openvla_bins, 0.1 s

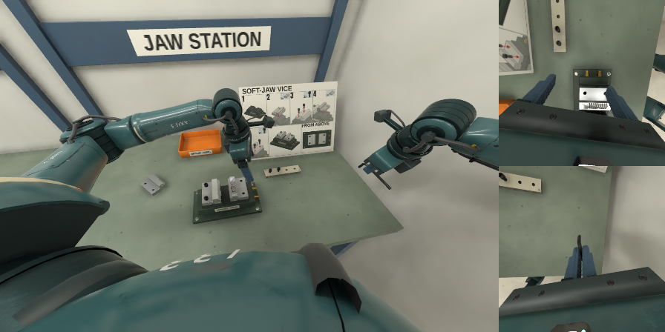R 346 6 475, 10 38 92, 86 -50 12, 5. L 2 -3 528, 25 63 74, -3 76 -65, 94. Base. Head 20 46. Camera 521, 0 -69 -72

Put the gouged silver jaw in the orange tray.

128 128 128 128 128 128 0 119 136 123 126 125 116 218 128 128 128 128 128
